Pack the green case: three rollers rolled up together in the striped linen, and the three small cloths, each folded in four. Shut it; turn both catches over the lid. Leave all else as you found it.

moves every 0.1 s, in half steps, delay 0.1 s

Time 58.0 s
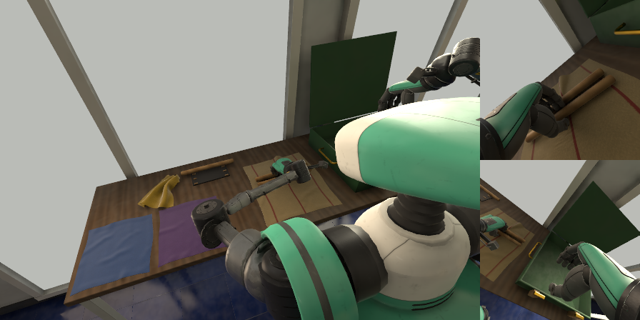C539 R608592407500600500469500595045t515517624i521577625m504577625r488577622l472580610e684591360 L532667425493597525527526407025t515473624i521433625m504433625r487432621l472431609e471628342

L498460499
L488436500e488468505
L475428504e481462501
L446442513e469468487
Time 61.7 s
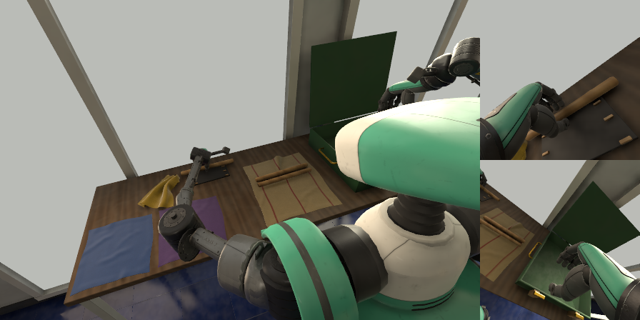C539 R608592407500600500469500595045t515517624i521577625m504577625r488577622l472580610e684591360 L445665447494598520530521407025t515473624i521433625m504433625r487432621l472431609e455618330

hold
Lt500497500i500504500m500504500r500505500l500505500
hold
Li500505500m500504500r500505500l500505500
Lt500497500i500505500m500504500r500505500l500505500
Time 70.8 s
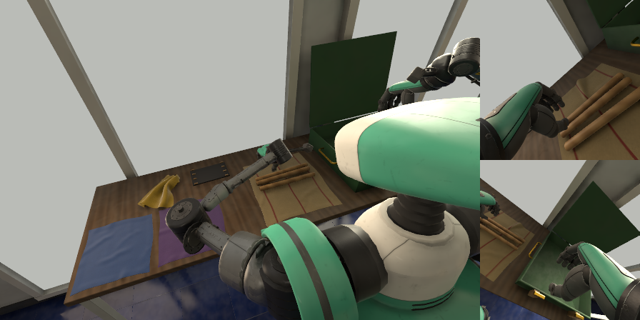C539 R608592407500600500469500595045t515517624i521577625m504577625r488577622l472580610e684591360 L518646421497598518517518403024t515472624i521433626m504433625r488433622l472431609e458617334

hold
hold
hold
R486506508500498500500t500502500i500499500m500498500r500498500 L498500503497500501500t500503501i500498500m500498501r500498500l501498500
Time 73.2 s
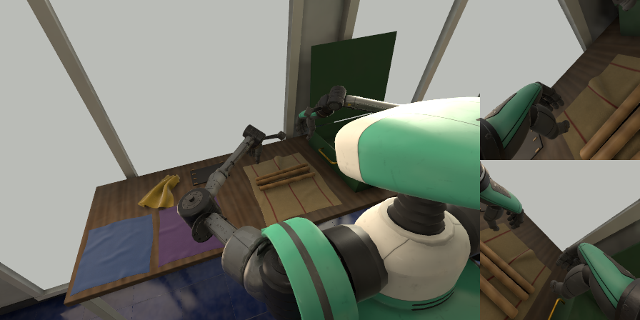C539 R553636451500600501448499585033t515523624i521571625m504571625r488571622l473573610e643596394 L504654444500600503506503400033t515477624i521429626m504429625r488428622l472427609e465616343

R468572544500496500500 L494526510
R475580536500496500500 L496528507497500501500
R482584527500498500500 L497528505497500501500
R492580518 L500524504496500500500
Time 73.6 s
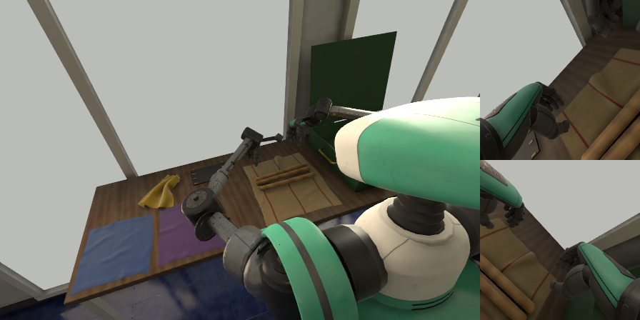C539 R547652458501600499445501584033t515523624i521571625m504571625r488571622l473573610e635603397 L503660446500600500506500400033t515477624i521429626m504429625r488428622l472427609e467618344

R498570512500500500500 L501522503
R500554507 L501516503e502498504
R500538504e492508502 L499512502
R499518502500500500500 L497504501500500500500
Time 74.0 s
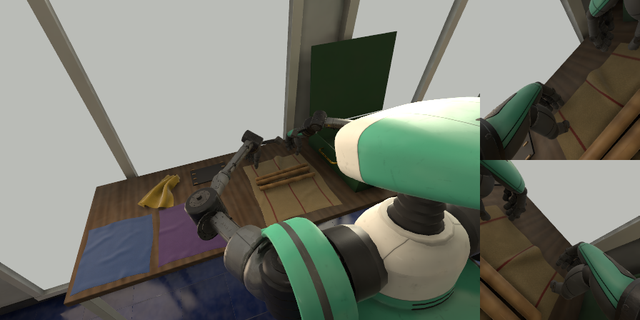C539 R547664460501600499445502584033t515523624i521571625m504571625r488571622l473573610e633607397 L503664446500600499506499400033t515477624i521429626m504429625r488428622l472427609e468618345

hold
hold
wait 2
R501502498 L501502498
R501504498 L501504498
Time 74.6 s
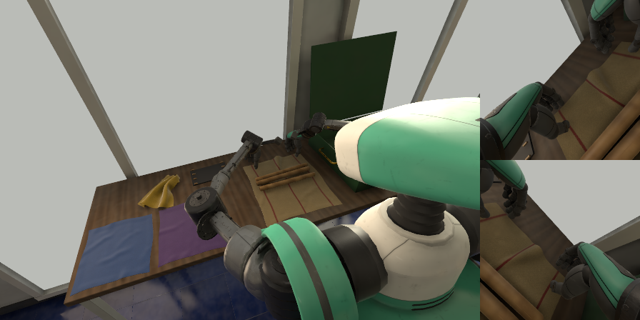C539 R547665460501600499445502584033t515523624i521571625m504571625r488571622l473573610e633607397 L503664446500600499506499400033t515477624i521429626m504429625r488428622l472427609e468618345

R502508497 L501508498
R501510494 L501510498
R502512492 L501510498
R501512494 L499510497
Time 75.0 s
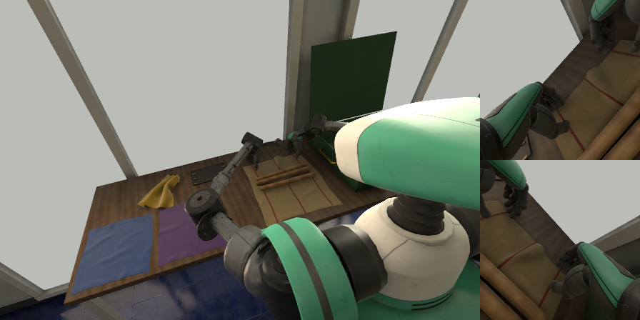C539 R547666459501600499445502584033t515523624i521571625m504571625r488571622l473573610e633607397 L503666446500600499506499400033t515477624i521429626m504429625r488428622l472427609e468619345

R503512495 L499510497
R501510494 L499508497
R502508497 L500506500
R501506498
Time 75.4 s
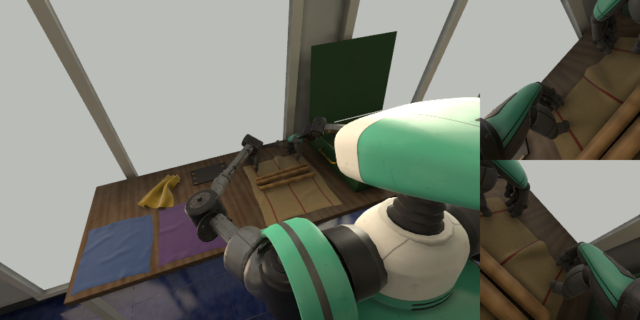C539 R547669458501600499445502584033t515523624i521571625m504571625r488571622l473573610e634608397 L503668446500600499506499400033t515477624i521430626m504429625r488428622l472427609e468620344

L501504498
hold
Li500499500
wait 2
R500500500
R500504500
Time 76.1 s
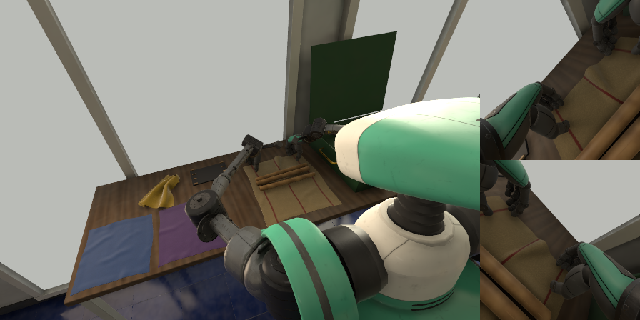C539 R547669458501600499445502584033t515523624i521571625m504571625r488571622l473573610e634609396 L503668446500600499506499400033t515477624i521429625m504429625r488428622l472427609e468620344

hold
hold
hold
R499502502
R499504502
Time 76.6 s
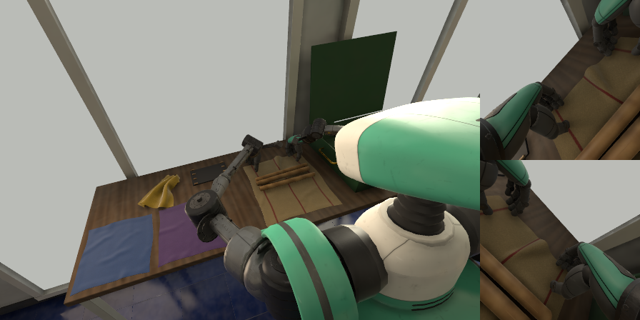C539 R547670458501600499445502584033t515523624i521571625m504571625r488571622l473573610e634609396 L503668446500600499506499400033t515477624i521429625m504429625r488428622l472427609e468620344

R499504502
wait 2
Rt500505500i500496500m500496500r500494500l500496500 Lt500496500i500504500m500505500r500506500l500505500
R501502498 L501502498
R502502497t500505500i500496500m500496500r500494500l500496500 L500502496t500496500i500505500m500505500r500506500l500505500
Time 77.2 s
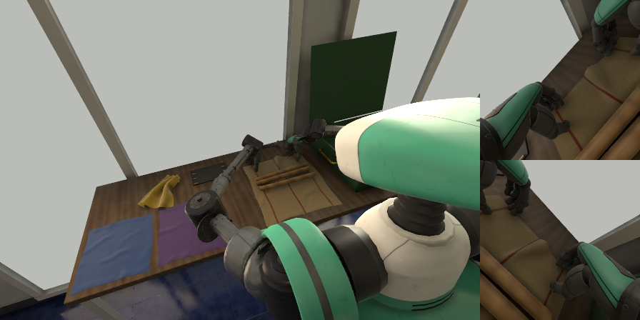C539 R547670459501600499445501584031t515524624i521570625m504570625r488570622l473572610e634609397 L503668446500600499506499400031t515476624i521430625m504430625r488430622l472428609e468620344

R503502495t500504500i500496500m500496500r500494500l500495500 L500502493t500496500i500505500m500505500r500506500l500505500
R505502496t500504500i500496500m500496500r500494500l500495500 Li500505500m500505500r500506500l500505500
R505502496t500504500i500496500m500496500r500494500l500495500 L500502496t500496500i500505500m500505500r500506500l500506500
R505502496t500504500i500496500m500496500r500494500l500494500 L501502494t500496500i500505500m500505500r500506500l500506500
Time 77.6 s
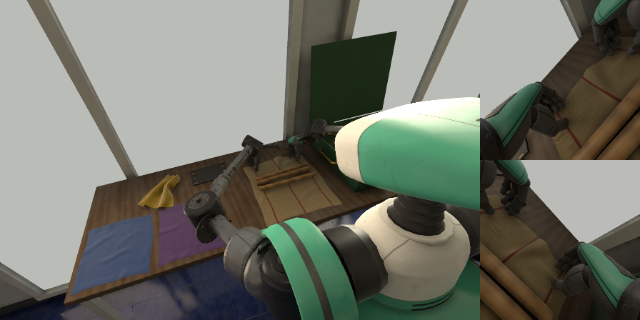C539 R548670458501600499445501584019t515530624i521564625m504564625r488560622l473565610e635609396 L503668445500600499506499400018t515471624i521437625m504438625r488439622l472436609e468620343

R503502495t500505500i500496500m500496500r500494500l500494500 L501502494t500496500i500505500m500505500r500506500l501506500
R503502495t500505500i500496500m500496500r500494500l500494500 L501502494t500496500i500505500m500505500r500506500l501506500
Rt500505500i500496500m500496500r500494499l500494500 L500502496t500496500i500505500m500505500r500506499l500506500
R504502498t500505500i500496500m500496500r500494499l500494499 L500502496t500496500i500505500m500505500r500506499l500506500
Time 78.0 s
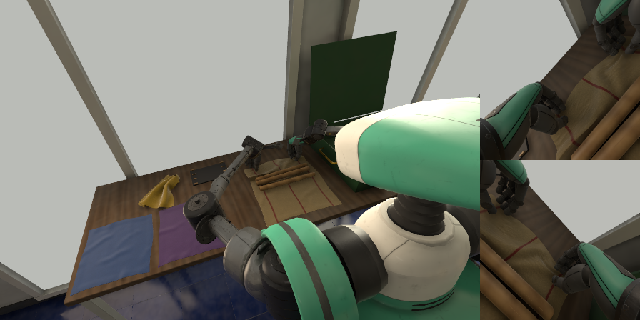C539 R548670457501600499445501584010t515534625i521560625m504559625r488554622l472559610e636609396 L503668444500600499506499400009t515466624i521442625m504443625r488446622l473443609e467620343

R504502498t500506499i500496500m500496500r500495500l500494499 L500502496t500496500i500505500m500505500r500505500l500506500
R502502497t500506499i500495500m500496500l500494500 L500502496t500496500i500505500m500505500
R501502498t500506500i500495500m500496500 Lt500495500i500505499m500505500r500502500
Ri500495500m500495500 Lt500495500i500505499m500504500
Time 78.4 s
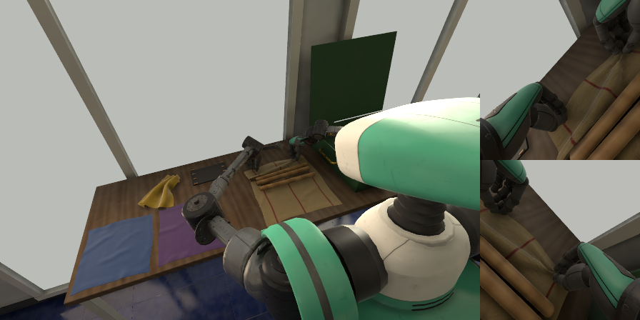C539 R549670456501600499445502584000t515540624i521554626m504554625r488547622l472550609e636609396 L503668443500600499506499400000t515461624i521449626m504450626r488452622l472450610e466621342

Rt500506500i500494499m500495500 L498502499t500494500
Rt500507499i500493498m500495500 Lt500493500
Rt501510497m500498499 Lt500493499
Rt502522492i499486495m501494497 Lt501487495i499508497m500504498
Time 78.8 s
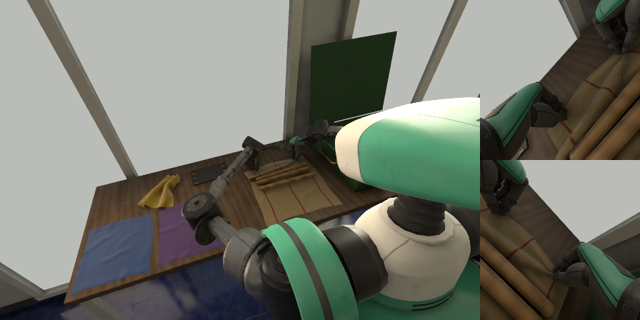C539 R549670456501600499445501584000t515540626i521552626m503550626r488547622l472549609e636609396 L503668443500600499506499400000t515459626i521449626m504452626r487453622l472451610e466621342

Rt503533486i498481492m501491495 Lt502475490i498515494m501507496
Rt504535484i497480491 Lt504467485i498519491m501509495
Rt504533485
Lt505470486
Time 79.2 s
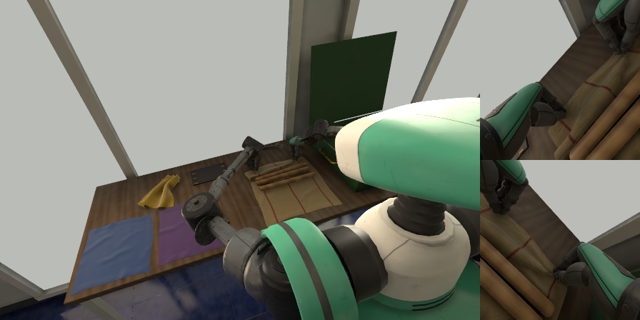C539 R549670456501600499445501584000t513544625i521551626m503547625r488547622l472549609e636609396 L503668443500600499506499400000t514455625i519448626m504454625r487453622l472451610e466621342

Rm502493497
Rt506526487 Li498520491
hold
Rm500492496
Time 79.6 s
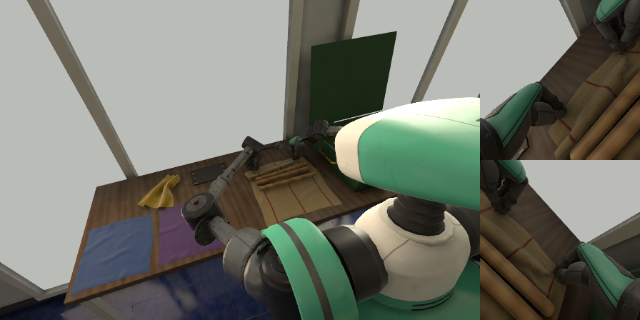C539 R549670456501600499445502584000t513549624i521549625m505548625r488547622l472549609e636609396 L503668443500600499506499400000t514453624i522449626m503454625r487453622l472451610e466621342

hold
hold
hold
Rt506523489i498485493m502494497r500501500l500501500 Lt504475488i497517492m502506496r500499500l500499500
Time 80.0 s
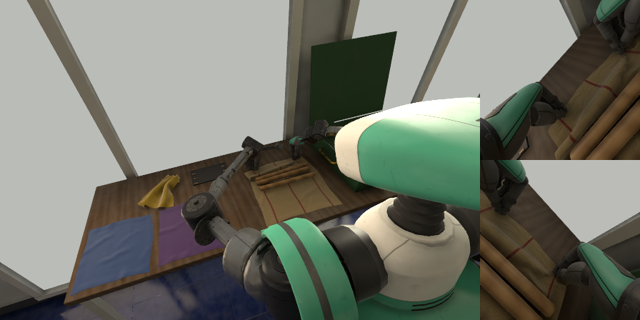C539 R549670456501600499445502584000t512549623i521549625m502547625r488547622l472549609e636609396 L503668443500600499506499400000t514453624i522449626m503454625r487453622l472451610e466621342

Rt504506496i499498498m501504499r499510501l498509501 Lt503492496i499504498m501495500r499491501l498491501
Rt503482501i500514501m500518501r499521501l499521501 L501502503t502513500i499486500m500478503r499482501l498479501
Rt503474502i500521501m501524501r499524500l501525500 Lt501525501i498479500m499476501r500479501l500478500
Ri501523500r501517499l502517499 Lt501521501i499478499m500483499r501481500
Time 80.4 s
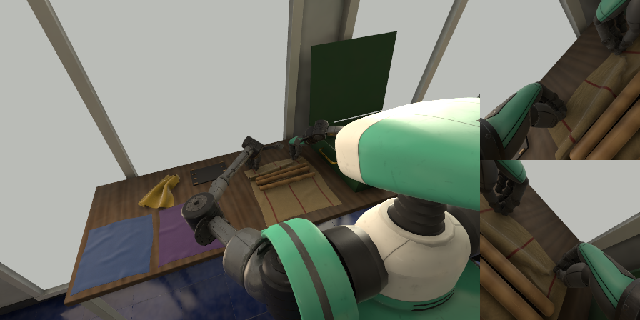C539 R549670456501600499445502584009t515537624i521559625m503563625r486566623l471568611e636609396 L503668443500600499506499400010t516464624i522439626m503438626r487436623l471432611e467621342

Rt500482500i499522499m502513500r501509499l501509499 Lt499517500i498482499m501484499r501489499l501492499
Ri499516498m501508499 Li498487498m501488499l501495499
R499502502m501507500 Li499491499
Rt500498500i499503500 Li500496500m500495500
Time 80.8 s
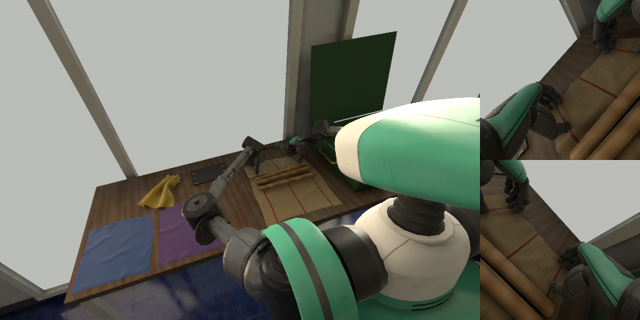C539 R549670456501600499445502584043t515520624i521581624m505575624r487575622l472577610e636609396 L503668443500600499506499400044t515480624i520420624m504422624r488426622l472423609e467621342

Rt500501500i500504501m500505501 Lt500498500i500495501m500494501
Rt501507500i500497502m499501501r500499500l501498500 Lt501492499i501502501m500499501l500501500
Rt501514498i500492501m499497500 Lt501485497i501508500m500504500
Rt502520495i500487499m500494499 Lt502478494i500514499m500507499
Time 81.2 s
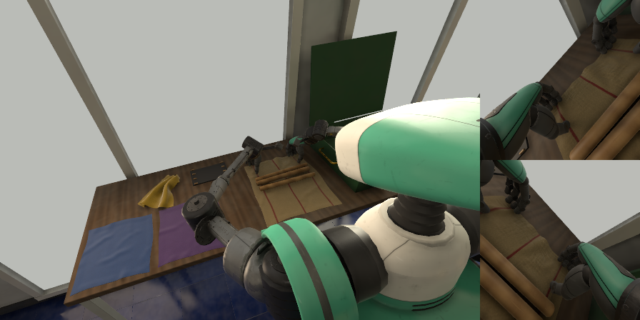C539 R549670456501600499445501584037t516526624i520580625m504576625r487574622l473575610e636609396 L503668443500600499506499400037t516473623i521420625m504421625r488425622l472424609e467621342

Rt499493501i501495500m500498501r500501500l500501500 Lt501482495m500506499
Ri501498500 Lt499515503i500501501m500502501l500499500
R499502502i501501501 L500500500i501496502
L501500503i501495502m500500502
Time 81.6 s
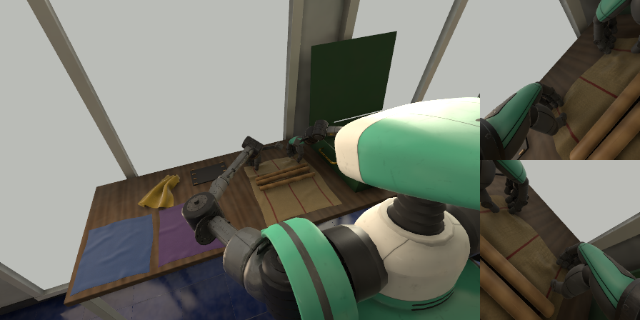C539 R549670456501600499445501584036t515522624i521573625m504573625r487575622l473576610e636609396 L503668443500600499506499400026t516468623i520429624m504426624r488425622l472423609e467621342

R498502503m500502501 L500502504i501496501
R498502503i500501500m500503500 L499504506
R497504505 L499504506
R497504505i499502500
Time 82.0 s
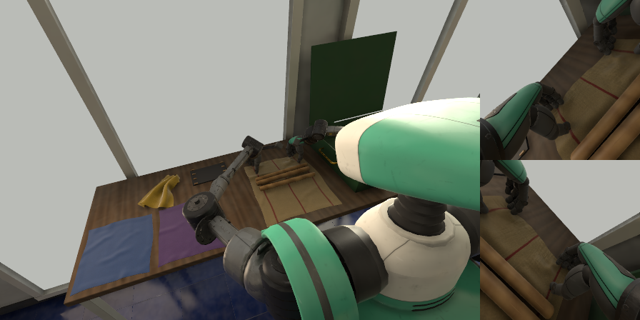C539 R548670457501600499445501584039t514519625i521573625m504574625r487575622l473576610e636609396 L503668444500600499506499400039t515480625i522426626m504427626r488425622l472423609e467621343

L500504504m500498501
R498502503m500502501 L500504504i500498500
R497504505t501500500 L501504505m499498500
L500504504i499498500
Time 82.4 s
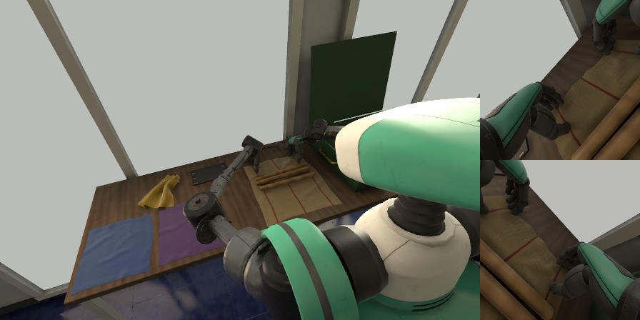C539 R548670457501600499445501584040t514519625i521574625m504575625r487575622l473576610e635609396 L503668444500600499506499400039t515480625i522425626m504427626r488425622l472423609e467621343

L500504504m500497500
R499504502
hold
Rt500500499i501502501
hold
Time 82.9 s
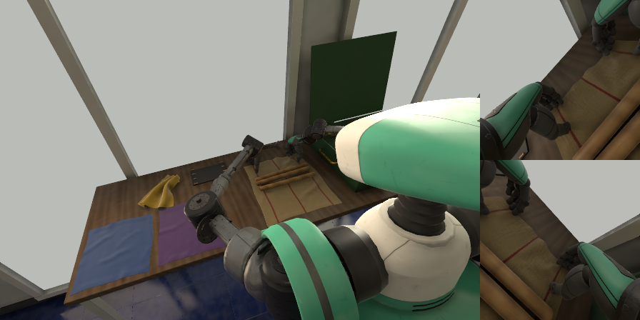C539 R548670458501600499445501584040t515519624i521574626m504575625r487575622l473576610e634609396 L503668445500600499506499400040t515480625i521425625m504425625r488425622l472423609e468621344

hold
R502504501503500502500 L499504502503500499500
R502506501507500504500 L500506500507500500500i500499501
R503506499509500505500i500501500 L500506500509500501500
R501504498507500504500t500500501 L501504498508500502500i501499500
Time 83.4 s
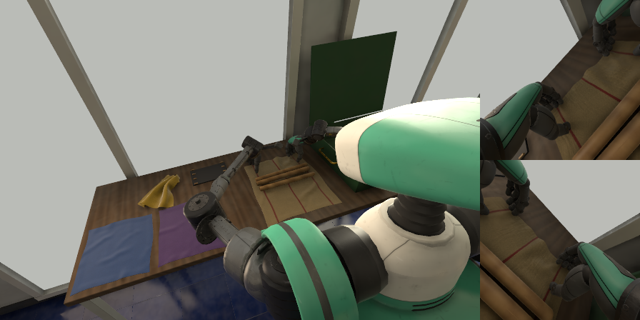C539 R548670458499600502445497584041t515519624i522575626m504575626r487575622l473576610e636610396 L503668445500600502506502400041t515480624i521425626m504425625r488425622l472423609e467621342

R500506500i500499500m500499500 L500506500i501500499m500501500
Rt500500501 Li500501499
Ri500499499
hold
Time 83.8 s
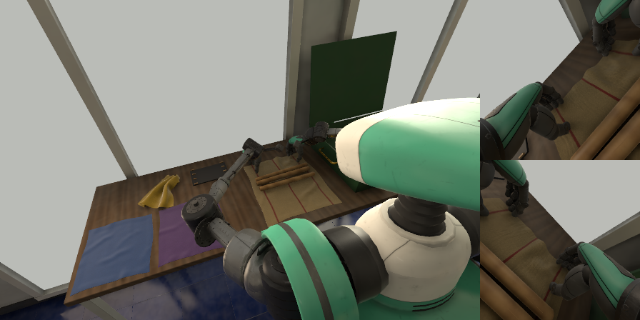C539 R548670458497600504445495584040t515519625i521574625m504575626r487575622l473576610e637610396 L503668445499600505506505400040t515480624i521425625m504425625r488425622l472423609e466622342

Lt501501500
R501508503498500499500
R501510503493500496500 L499508502497500498500
R499510502491500495500 L499508502494500499500
R499508502
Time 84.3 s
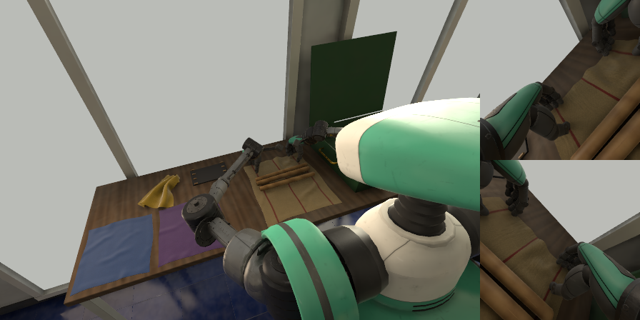C539 R548670458499600501445498584040t515520625i521574625m504575626r487575622l473576610e636610396 L503668445500600503506503400039t515480624i521425625m504425625r488425622l472423609e466622342

L500506500t501502501
Rt501500500
hold
Rt501503500i500498501m500497500r500497500l500499500 Lt501499500i500502500m500503500r500503500l500503500
Rt500506500i500496501m500494500r500495500l500497500 Lt500495500i500504500m500505500r500505500l500505500
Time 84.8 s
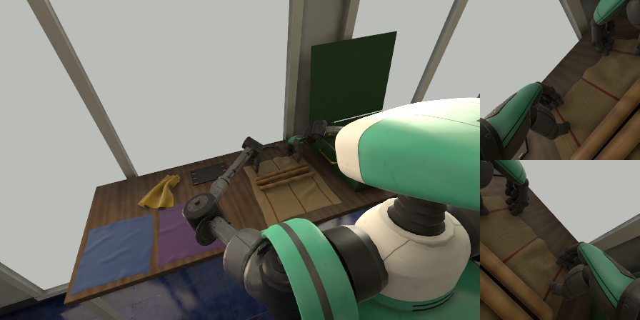C539 R548670458500600500445500584039t515520625i521574625m504574626r487574622l473576610e635609396 L503668445500600502506502400038t515479624i521426625m504426625r488426622l472423609e467621342

Ri500495500r500495500 Li500504500m500505500r500505500l500505500
Rt500506500i500493500m500494500r500495500l500497500 Li500504500m500505500r500505500l500505500
R502508501t500506500i500493500m500494500r500495500l500497500 Lt501495500i500504500m500505500r500505500l500505500
Rt500506500i500494500m500494500r500495500l500496500 Lt501495500i500504500m500505500r500505500l500505500
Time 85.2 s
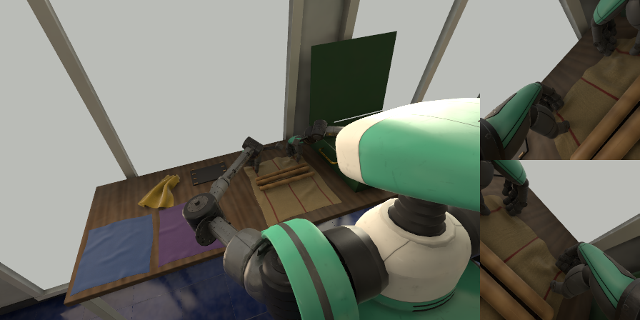C539 R548670458500600500445500584028t515524625i521567626m504566626r487567622l472572610e635609396 L503668444500600502506502400030t514477625i521431625m504433625r488433622l472430609e467621342

Rt500507500i500493500m500494500r500495500l500495500 Lt501494500i500504500m500505500r500505500l500505500
Rt500507500i500493500m500494500r500495500l500495500 L499508502t500493500i500504500m500505500r500505500l500505500
Rt500508499i500493499m500494499r500495500l500494499 Lt500493499i500504500m500505500r500505500l500505500
Rt501509499i500493500m500494500r500494500l500494499 Lt500493499i500504500m500505500r500505500l500505500
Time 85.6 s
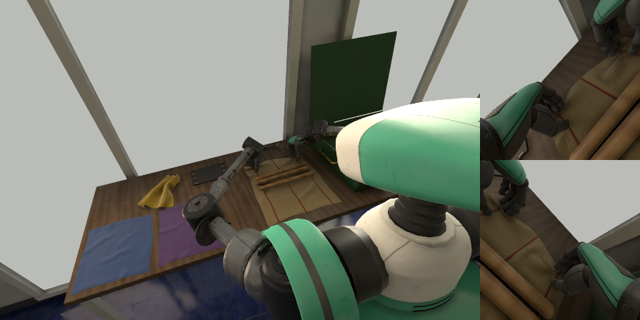C539 R548670458500600500445500584014t514529625i521558626m504559625r487561622l472566609e635609396 L503668444500600502506502400020t514473625i521436625m504439625r488439622l472437609e467621342

Rt501508499i500494500m500495500r500494500l500494500 Lt501493499i500504500m500505500r500505500l500505500
Rt500507499i500494499m500495500r500494500 Li500504500m500505500r500505500l501505500
Rt500506500i500493499m500494500r500494500l500495500 Lt501495500i500504500m500505500r500505500l501505500
Rt500506500i500494499m500495500r500494500l500494500 Lt500495500i500505500m500505500r500505500l500505500
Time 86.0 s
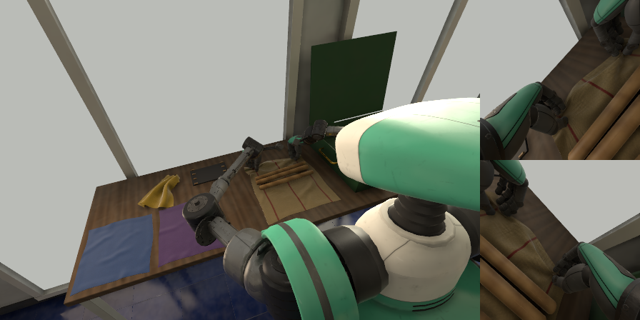C539 R548670458500600500445500584002t515535625i522551625m504552626r487554622l472559609e635609396 L503668444500600502506502400009t515468624i521441625m504445625r488446622l473443609e467621342

Rt500502499m500494499r500494500l500494500 Lt500495500i500505500m500505500r500506500l500505500
Rt501514496i499494498m500496498l501492500 Lt500494500i500505500m500505500r500506500l500505500
Rt502525491i498488495m501493497r500497499 Lt500493500i500505500m500505500l500505500
Rt504533486i497484493m501492496 Lt500493500i500505500
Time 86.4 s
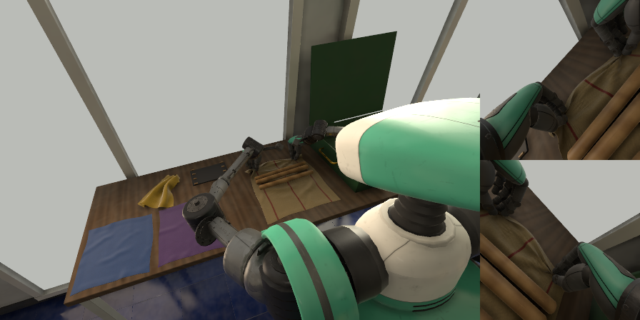C539 R548670458500600500445500584000t515537625i522548625m504548625r487548622l472550609e635609396 L503668444500600502506502400000t515463625i521447626m504451626r487452622l472450609e467621342

Li500505499
Lt501494498i500502499m500502499
R499506502t505524488m501493496 Lt502483494i499507497m500505497
Lt503473489i499512495m501508496
